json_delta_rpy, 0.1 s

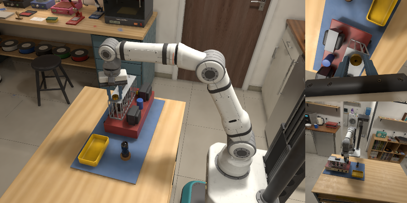R 624 -12 1053, -1 0 -100, 92 40 -1, 34. Base. Camera 315 731 1698, 14 -75 -65, -98 -21 2

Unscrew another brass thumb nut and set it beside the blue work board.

{"arm": {"rotation": {"roll": 0.0, "pitch": -0.1, "yaw": -12.3}}}
